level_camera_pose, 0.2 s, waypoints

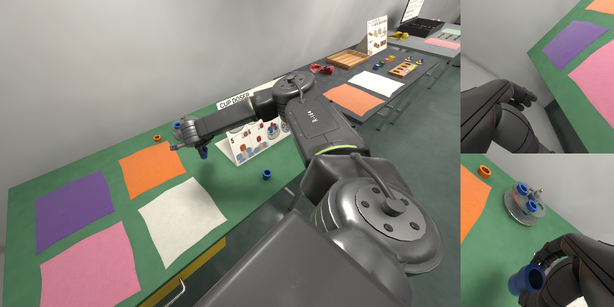R -111 529 495, 14 99 2, -14 0 99, 33, tips 13 15 104, 20 61 105, 5 61 105, -9 36 47, -18 35 43. L -536 467 -111, 0 100 0, 64 0 -77, 81, tips 13 10 103, 18 -89 104, 3 -90 105, -11 -90 102, -24 -88 86. Base. Head -40 48. Camera 1518, 0 74 67, 100 0 0
R472632374514599502486500599033t500500500i500500500m500500500r500500500l500500500 L366617222500600500564500423081t500500500i500500500m500500500r500500500l500500500 B500500500 E500500

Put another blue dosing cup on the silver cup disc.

R472633374514599502486500599018t501518496i499492498m500491497 L366617223500600500564500423081 B540496520
